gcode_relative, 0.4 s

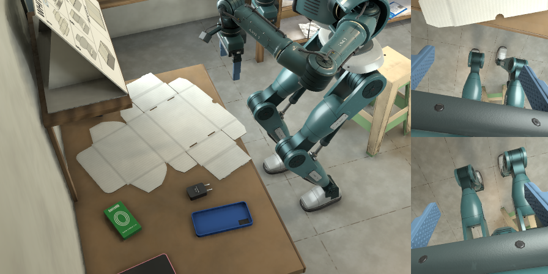R 284 37 157, 0 0 -100, 0 -100 0, 110. L 450 190 186, 0 0 -100, 0 -100 0, 110. Base. Camera 840 1342 1184, -17 -65 -74, -96 28 -3

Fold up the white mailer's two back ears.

M100 (base) 77.8 -2.6 8.4
